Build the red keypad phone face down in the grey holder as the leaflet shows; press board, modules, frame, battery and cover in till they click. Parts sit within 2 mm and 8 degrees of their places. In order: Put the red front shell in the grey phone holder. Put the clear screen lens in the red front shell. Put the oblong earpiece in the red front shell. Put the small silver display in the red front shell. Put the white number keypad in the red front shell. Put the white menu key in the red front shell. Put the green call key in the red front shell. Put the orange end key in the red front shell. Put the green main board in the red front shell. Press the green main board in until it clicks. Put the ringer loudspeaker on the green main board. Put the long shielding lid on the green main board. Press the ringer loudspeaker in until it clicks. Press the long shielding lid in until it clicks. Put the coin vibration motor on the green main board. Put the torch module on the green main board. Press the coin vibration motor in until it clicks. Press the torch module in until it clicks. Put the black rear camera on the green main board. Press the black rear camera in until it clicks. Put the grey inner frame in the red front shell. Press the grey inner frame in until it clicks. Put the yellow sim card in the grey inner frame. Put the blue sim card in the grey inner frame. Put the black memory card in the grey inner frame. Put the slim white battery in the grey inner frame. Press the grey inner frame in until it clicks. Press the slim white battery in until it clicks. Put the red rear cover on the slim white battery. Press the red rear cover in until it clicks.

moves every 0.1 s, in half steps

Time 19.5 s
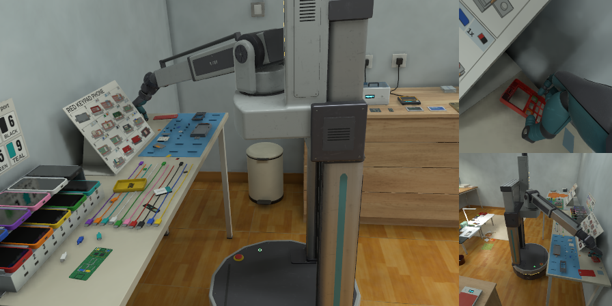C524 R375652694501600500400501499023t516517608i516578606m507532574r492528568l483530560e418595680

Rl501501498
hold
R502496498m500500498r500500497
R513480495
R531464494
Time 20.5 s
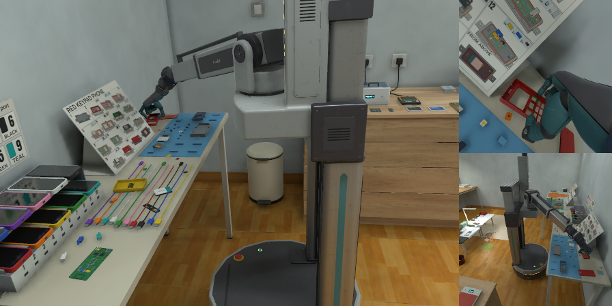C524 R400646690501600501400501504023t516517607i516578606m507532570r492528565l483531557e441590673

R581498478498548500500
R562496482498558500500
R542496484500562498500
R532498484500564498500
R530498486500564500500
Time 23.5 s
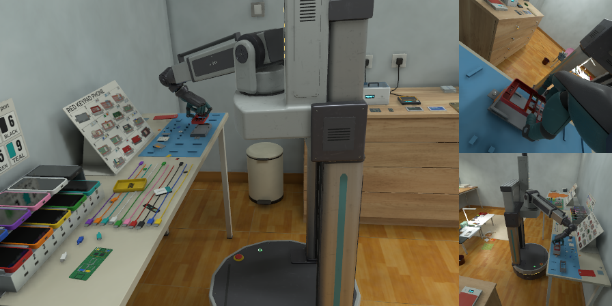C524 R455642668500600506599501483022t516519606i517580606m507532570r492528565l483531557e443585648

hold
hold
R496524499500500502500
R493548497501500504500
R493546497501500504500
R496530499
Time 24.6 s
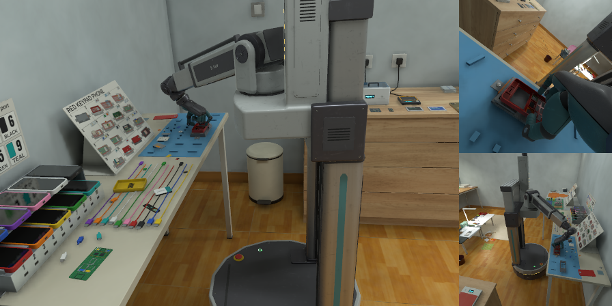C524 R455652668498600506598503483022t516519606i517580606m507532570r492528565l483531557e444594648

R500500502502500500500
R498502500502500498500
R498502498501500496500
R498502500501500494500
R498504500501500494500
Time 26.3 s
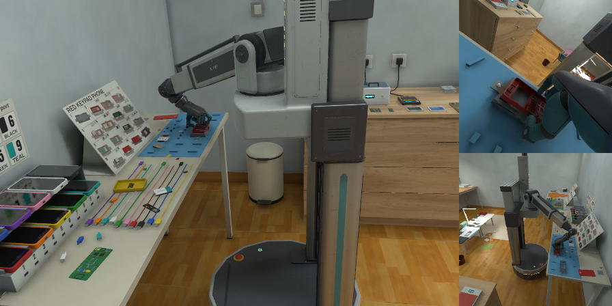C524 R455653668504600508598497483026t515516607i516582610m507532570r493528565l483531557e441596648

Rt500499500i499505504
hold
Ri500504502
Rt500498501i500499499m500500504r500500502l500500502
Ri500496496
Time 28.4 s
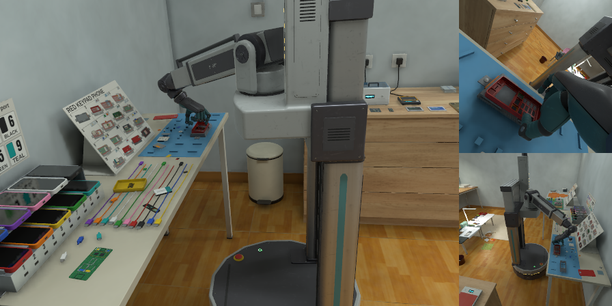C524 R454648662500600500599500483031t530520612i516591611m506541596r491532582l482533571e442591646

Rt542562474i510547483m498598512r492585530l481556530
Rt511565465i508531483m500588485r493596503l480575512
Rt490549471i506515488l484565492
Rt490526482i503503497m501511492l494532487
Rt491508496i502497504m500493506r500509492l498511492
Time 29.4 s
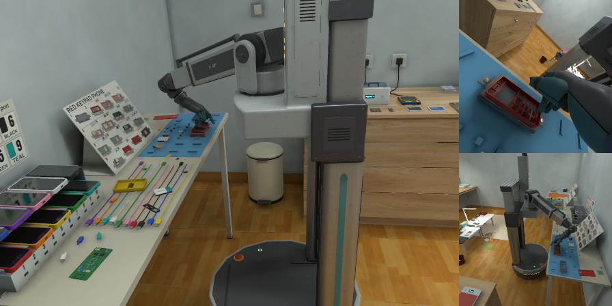C524 R454648662500600500599500483000t540584593i529615613m505536592r490539597l473549595e442591646

Rt493497500i500495503l508480471
Rt499498500m501498491r500498491l506497488
Rt499498500r500499494l503499494
Rm500499495r500499497 B495504500
Rt500498500r500499498 B486512500
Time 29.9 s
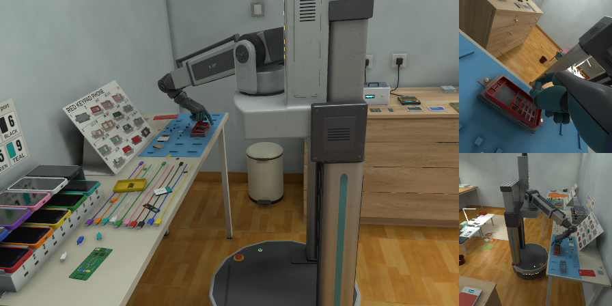C524 R454648662500600500599499483000t533579594i529610616m506529574r492526569l481529565e443591645

Rt500499501r500500499 B476519500
Rl501500500 B468525500
B462530500
B458533500
B457533499
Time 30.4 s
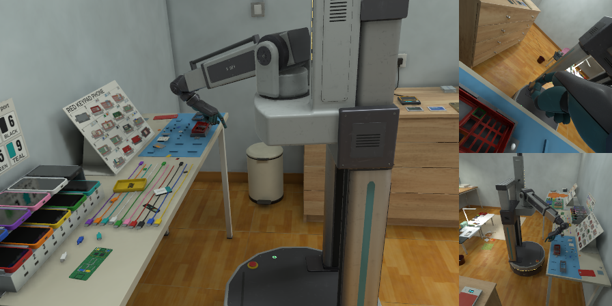C524 R472648646500600500599500483000t533578595i529610616m505529574r492526569l481528564e460591630

B459532499
B463529500
B470523500
B479516500
B489509500
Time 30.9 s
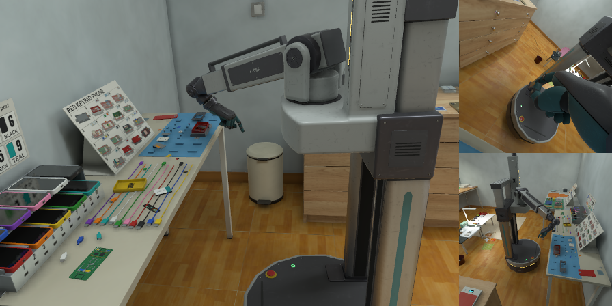C524 R489648630500600500599500483000t533578595i529610616m505529574r492526569l481528564e477591615

hold
hold
hold
hold
hold
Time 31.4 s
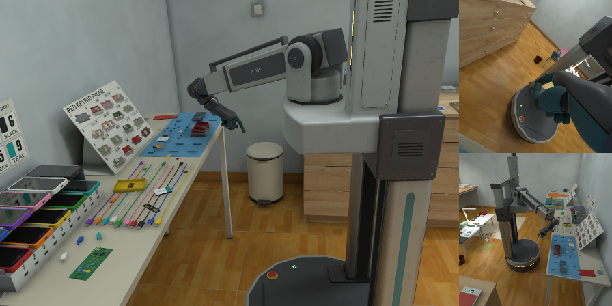C524 R490648630500600500599500483000t533578595i529610616m505529574r492526569l481528564e478591614

hold
R496500501500498500500
R482494501500484500500
R468490504500466498500
R456494506500452498500
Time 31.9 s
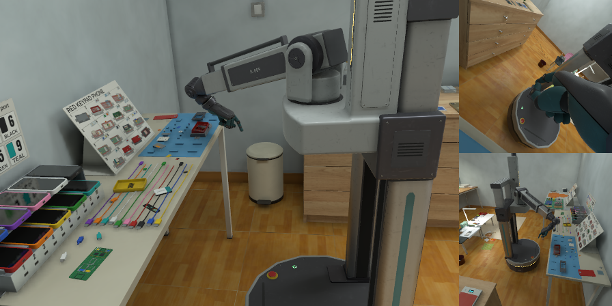C524 R486647630501600500600499496000t533578595i529610616m505529574r492526569l481528564e475590612

R449498508500440500500
R449500510502436500500
R452500513502436500500
R454500515502436500500
R458500516502436500500
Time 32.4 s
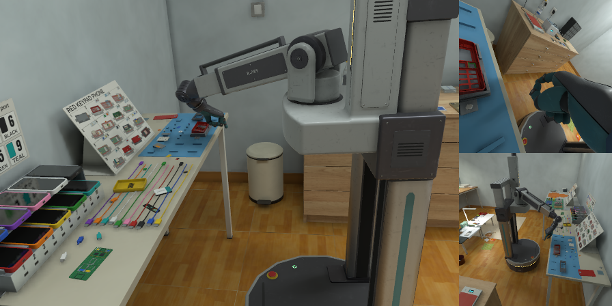C524 R473647634502600500586498552000t533578595i529610616m505529574r492526569l481528564e469590601

R463500521502436500500
R466500525500436500500
R468500526500436500500
R469500530502436502500
R470500536502436502500
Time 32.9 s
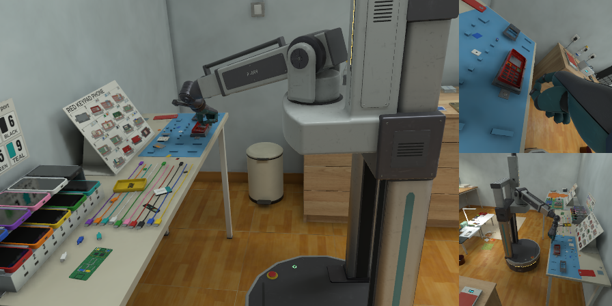C524 R464647641502600501541498591000t533578595i529610616m505529574r492526569l481528564e474589598

R471500540502436502500
R472500546502436502500
R471500550502436502500
R471502552502438502500
R473506548502446502500
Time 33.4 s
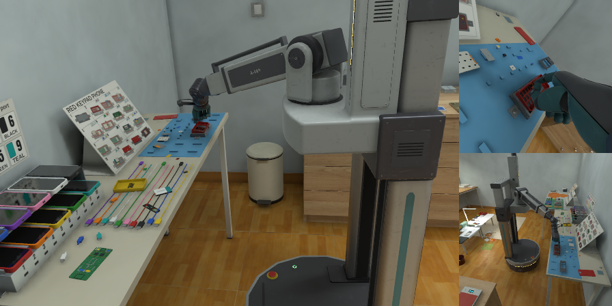C524 R456647653501600503482498598000t533578595i529610616m505529574r492526569l481528564e481590608

R484518532500466502500
R494530513500486502500
R501530504
R504522499
R506512497500500502500
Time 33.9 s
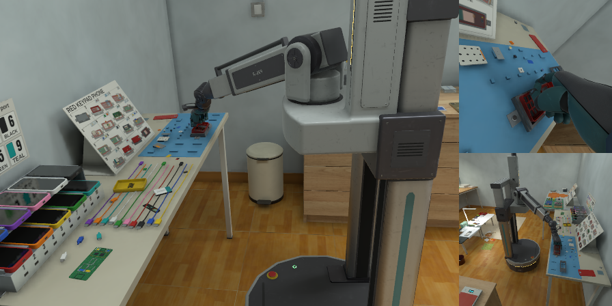C524 R454653657500600503466497594000t533578595i529610616m505529574r492526569l481528564e483595614

R504504499
R502500500
R500496500
R502486500
R508478500
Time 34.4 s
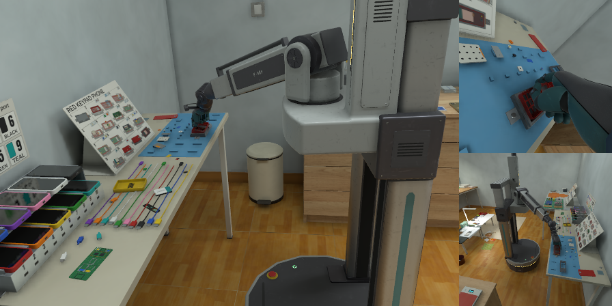C524 R456652657499600503466497594000t533578595i529610616m505529574r492526569l481528564e485594613

R535482501
R564494502
R565498502
R549498501
R525500501
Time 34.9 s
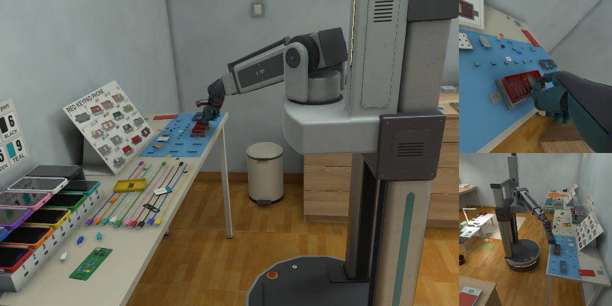C524 R469649658498600503466496594000t533578595i529610616m505529574r492526569l481528564e497592613

hold
hold
hold
R477488498
R455478498
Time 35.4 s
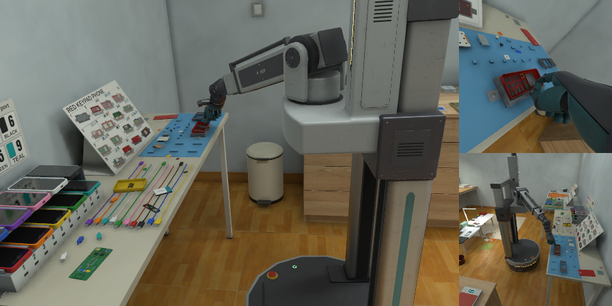C524 R468648658499600503466496594000t533578595i529610616m505529574r492526569l481528564e496591613

R434484496
R422498497
R443518499
R475532499
R495532497
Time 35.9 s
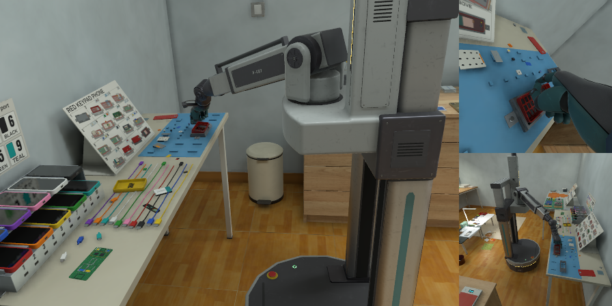C524 R454650657499600503466497594000t533578595i529610616m505529574r492526569l481528564e483593613

R504522497
R506512499
R506504499
R506500499
R504500499
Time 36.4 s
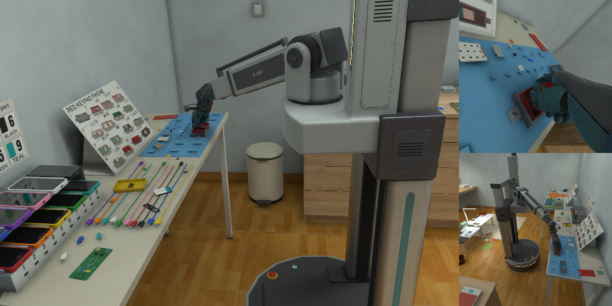C524 R456653657499600503466497594000t533578595i529610616m505529574r492526569l481528564e485596613

R502498500
R500494500500500498500
R504486499
R512480500
R539484501
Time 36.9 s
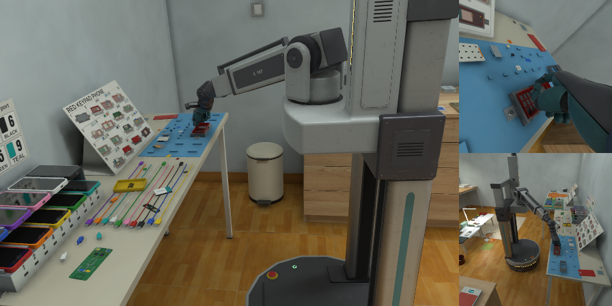C524 R458650657499600503466497594000t533578595i529610616m505529574r492526569l481528564e486593613

R562494503
R562498503
R545498502
R523500502
hold
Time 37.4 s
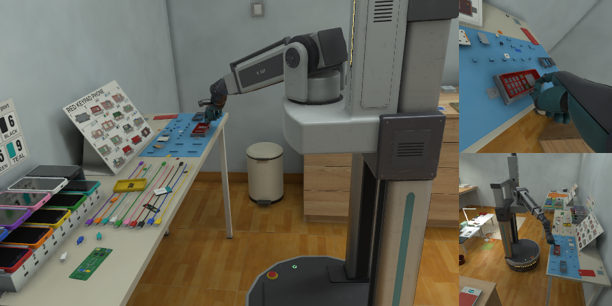C524 R471649658499600503466497594000t533578595i529610616m505529574r492526569l481528564e498592612

R498500500
hold
hold
hold
R498488498
R498476498
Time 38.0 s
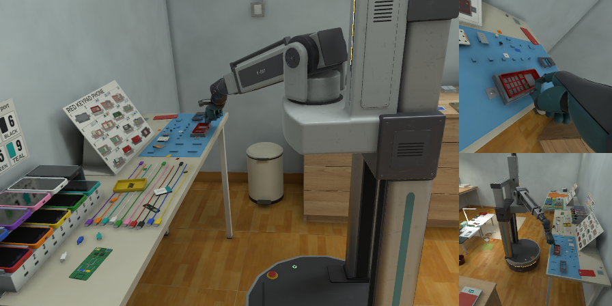C524 R471648658499600503466497594000t533578595i529610616m505529574r492526569l481528564e498591612

R498474500
R498480500
R498488500
hold
hold
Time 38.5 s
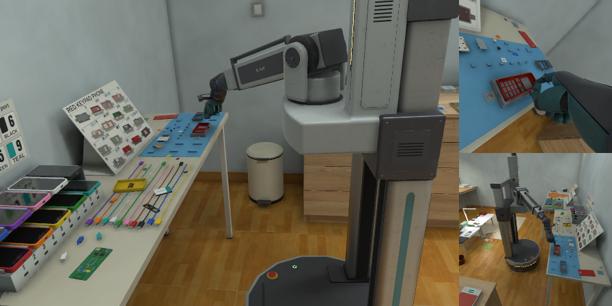C524 R471644658499600503466497594000t533578595i529610616m505529574r492526569l481528564e498587612

hold
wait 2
B500495500
B501486500
B503476500
B504467500
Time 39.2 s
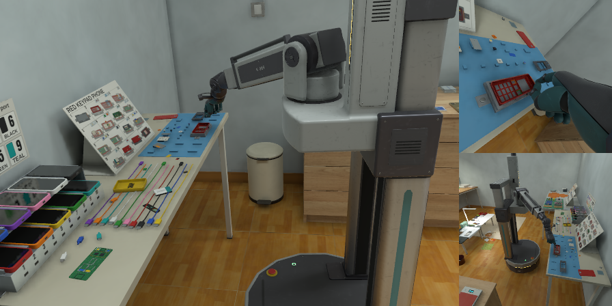C524 R471644663499600503466497594000t533578595i529610616m505529574r492526569l481528564e498587618

B505458500
B506451500
B506445500
B507439500
B508435500
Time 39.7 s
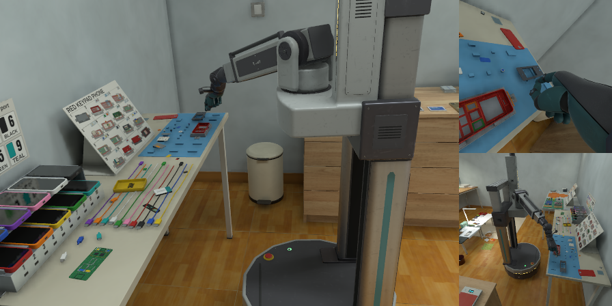C524 R470644691499600503466497594000t533578595i529610616m505529574r492526569l481528564e497587646

B508433500
B507433500
B507434500
B507437500
B507440500
